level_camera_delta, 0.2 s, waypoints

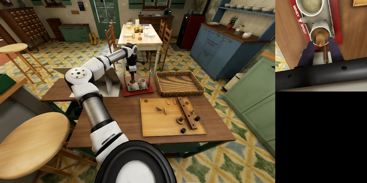R -41 460 588, 0 100 0, 17 0 -99, 33. Base. Camera 608, 0 73 68, 100 0 0

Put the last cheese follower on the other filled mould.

R524454478500500500500 B500500500
